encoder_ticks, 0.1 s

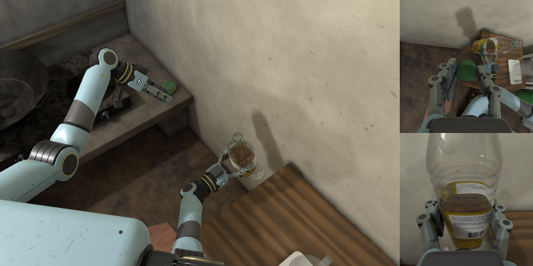R joints 22 -9 51 -124 -55 124, 613 -311 138, 73 -67 9, -68 -74 0, 76. L joints 62 -12 52 -145 89 153, 684 -34 327, 14 -70 -70, -69 -58 44, 35. Torso joints 295. Camera -48 -262 1146, 59 9 -80, 15 -99 -1
2298,1950,2626,634,1417,3460,76,2748,1913,2643,400,3064,3792,35,295

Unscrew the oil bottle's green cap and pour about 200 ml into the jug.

2250,1961,2712,719,1424,3480,66,2747,1913,2647,399,3065,3793,26,295
